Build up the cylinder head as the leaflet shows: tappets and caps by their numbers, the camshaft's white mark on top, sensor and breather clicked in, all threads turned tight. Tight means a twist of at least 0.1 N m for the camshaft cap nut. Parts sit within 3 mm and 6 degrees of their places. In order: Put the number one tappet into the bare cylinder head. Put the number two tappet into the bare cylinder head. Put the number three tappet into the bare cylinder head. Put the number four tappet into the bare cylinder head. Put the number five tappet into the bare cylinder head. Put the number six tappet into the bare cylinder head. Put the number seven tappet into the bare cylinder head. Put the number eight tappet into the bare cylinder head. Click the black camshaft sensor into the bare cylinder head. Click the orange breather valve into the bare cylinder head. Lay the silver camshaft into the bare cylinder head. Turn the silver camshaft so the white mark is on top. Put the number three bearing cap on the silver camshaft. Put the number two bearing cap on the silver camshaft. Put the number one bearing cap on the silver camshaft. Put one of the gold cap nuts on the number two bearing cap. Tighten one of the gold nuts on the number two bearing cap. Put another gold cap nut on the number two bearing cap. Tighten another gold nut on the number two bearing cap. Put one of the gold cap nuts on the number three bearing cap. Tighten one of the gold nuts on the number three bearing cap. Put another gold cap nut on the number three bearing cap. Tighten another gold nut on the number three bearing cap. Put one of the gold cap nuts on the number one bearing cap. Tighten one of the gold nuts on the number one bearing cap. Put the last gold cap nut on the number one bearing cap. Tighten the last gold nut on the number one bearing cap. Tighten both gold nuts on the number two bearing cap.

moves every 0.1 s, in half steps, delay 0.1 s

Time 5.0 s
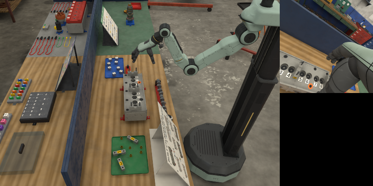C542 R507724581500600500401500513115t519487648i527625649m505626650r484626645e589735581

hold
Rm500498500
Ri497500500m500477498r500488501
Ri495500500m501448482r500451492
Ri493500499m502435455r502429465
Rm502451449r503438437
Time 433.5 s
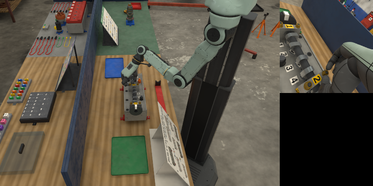C542 R483765567500600500418500442008t522537629i524576631m508552589r487548580e567723532

Rt500501500i500498500
R500500500500498500500t500504500i500495500
hold
Ri501495500
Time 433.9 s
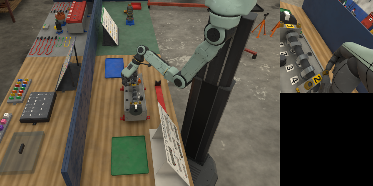C542 R483765567500600500419500441005t522539629i524573631m508552589r487548580e568723532

Rt500503500i501495500
Ri500500499
R500500500t500498499i500499499
Rt501508495i502490494m500500498r500500498
R500500500500504500500t503517490i504481489m500500496r500500496
R501498502500516500500t503524486i505476484
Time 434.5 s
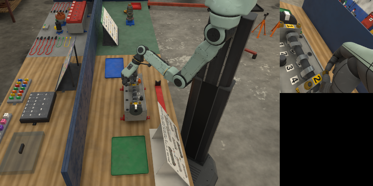C542 R483765567500600500419500441001t522541628i524570630m508552589r487548580e567723532

R501498504500530500500m500500496r500500496
R500498506501536502500t504524486i506476484m500500496r500500497
R501498508501536502500i505476484m500500496r500500497
R499498509500538500500m500500496r500500497
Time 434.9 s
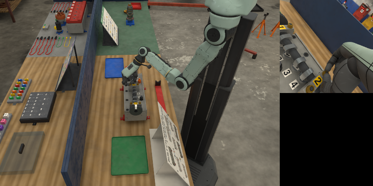C542 R483765567500600500409500458000t521543628i525569630m508552584r487548575e571724528

R500500511500538500500m500500496r500501497
R502500512500538500500
R502500512502536499500m500500497r500501497
R502500510502524499500
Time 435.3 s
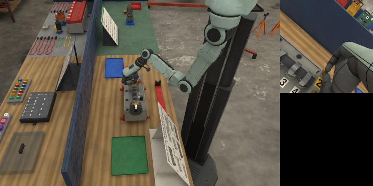C542 R483765568500600499401500484000t522542628i525569631m508552579r487549571e576726523

Rm500501498r500501497
hold
R502502506500502500500
Rm500501499r499502499
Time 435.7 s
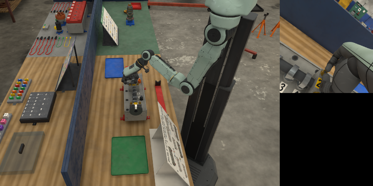C542 R483765568500600500400500494000t523542629i524568631m508553577r487550568e577727521

hold
Rt502519489i504481489r500501500
R502502499t500507497i501493497r501499500
R500502496t500499500i500500501m500499501r501498501
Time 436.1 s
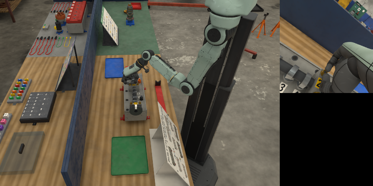C542 R483765568500600500400500495000t523542629i524568631m508554576r486552567e578727521

R502502495i500501500
R503502497500502500500t501499500
R501502497500500500500t501498500i500501499
R501500497500496500500t501496500i500503499
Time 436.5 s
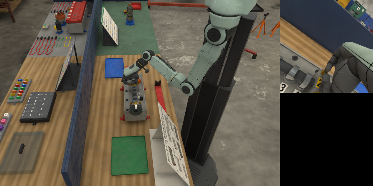C542 R483765568500600500400500496002t523541629i524570631m508553577r487550568e578727521

Rt500494500i499506499m500499504r500499503
R500500500500500500500t499495500i499506499m500500507r500499506
Rt499497500i500503500m500500507r500499507
Rm500500508r500499507
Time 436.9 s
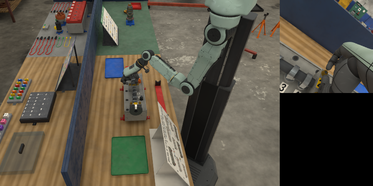C542 R483765568500600500400500494009t523537628i524576630m508553582r487549572e578727521

Rt499499501m500500506r500500506
Ri500499500
R502500499501498502500m500500502
R501500497501486502500
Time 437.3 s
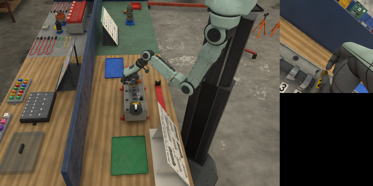C542 R483765567500600500400500494009t522537629i524576630m508553588r487549579e578727521

R500500496500472500500
R499500496500466500500
R497500499498466501500
R500500500498466501500t501501500
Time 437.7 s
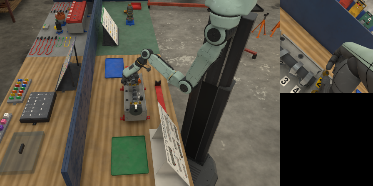C542 R483765567500600500403500474009t522536629i524576630m508552589r487549579e575726524

R500498500500466500500
R499500498500466500500
R498500501500468500500
R500500500500480500500
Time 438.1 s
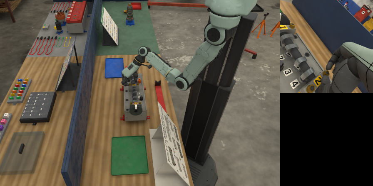C542 R483765566500600500414500450008t522537629i524576630m508552589r487549579e570724529

R500498500
hold
hold
R500500500500498500500t500501500i500499501
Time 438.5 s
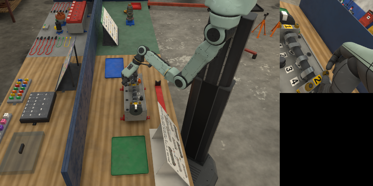C542 R483765567500600500417500445008t523537629i524576630m508552589r487549579e569723531

R500500500t499504500i500496501
Rt500504500i501495500
R500500500500502500500i501494500
Rt500503500i500494500
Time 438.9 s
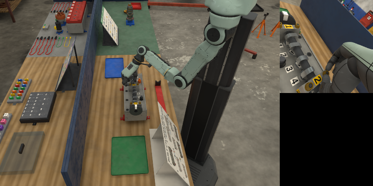C542 R483765567500600500417500444003t522540629i524572631m508552589r487549579e568723531

R502500499500500500500i499500500
Rt501503498i501495497
R500502500500504500500t502512492i503486491m500500497r500500497
R501500502500518500500t503521487i505478485m500500496
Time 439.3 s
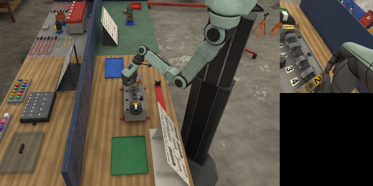C542 R483765567500600500417500445000t522542629i524570631m508552589r487549579e569723531

R501498504500530500500t503523486i505477484r500500496
R502498506500536500500t503524486i505476484m500500496r500500497
R501498508500538500500t504524486m500500496r500500497
R502498510500540500500m500500496r500500497
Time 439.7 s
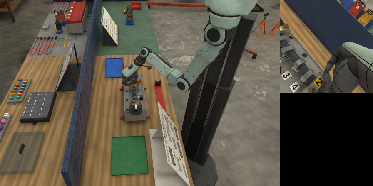C542 R483765566500600499407500464000t521543628i525569631m508553584r487549575e572725527

R502500512500538500500i505475483m500500496r500500497
R501500513503524501500m500500496r500501497
R501500513503512501500r500501497
Rt507524485m500501497r499501497
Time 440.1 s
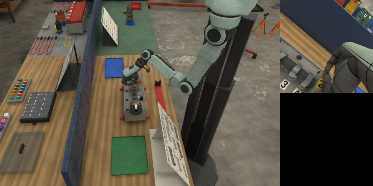C542 R483765566499600500401499484000t520543628i525569631m508553579r487549571e576727523

hold
R501500513m500501498r499501498
hold
Rt503519489i504481488r500501499
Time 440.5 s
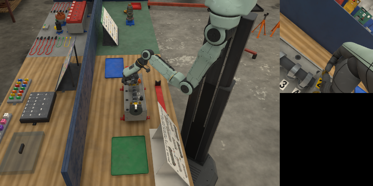C542 R483765567499600500401499486000t522542628i524569631m508554576r486550568e577727522

R503500503t501507497i501493497r500500501
R503500501t500499500i501500500m500500501r500499501
R503500501499502498500i500501500
Rt500498500
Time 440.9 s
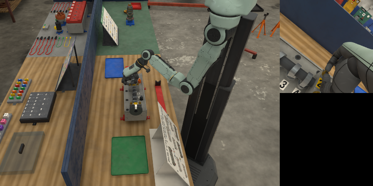C542 R483765567500600500401500486001t522542629i525570631m508554576r486550569e577727522

R502500499500500500500i499501500
R502500499500498500500t500496500i499502499
Rt500495500i499506499m500499504r500499503
Rt501497500m500499507r501499506
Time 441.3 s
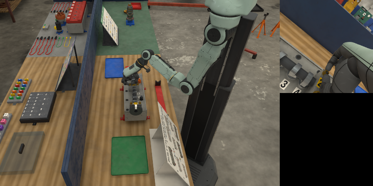C542 R484765567500600500401500486005t522539628i524572631m508554577r486550569e577727522

Rm500500507r501499507
Ri500501500m500500507r500499507
Ri500499500m500500506r500500505
hold
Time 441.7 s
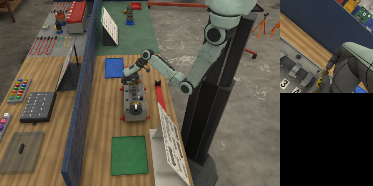C542 R484765567500600500401500486009t522537628i523577631m508553586r487548577e577727522

R500498500r500500502
R503484501m499500501
R507472502500494500500
R520476501500484500500
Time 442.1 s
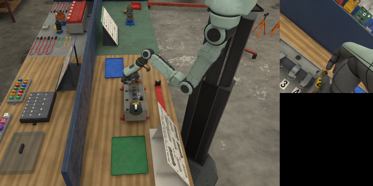C542 R484763567500600500401500485008t523537628i523576631m508553589r487548580e577727522

R534486500500474500500
R540496500500468500500
R541500501500468500500
R537506503497470499500
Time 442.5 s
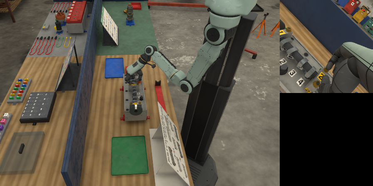C542 R491760567499600501406500466008t523537628i523576631m508553589r486548580e577727524

R533514502497472499500
R520524501499482498500
R508526499
R502516499
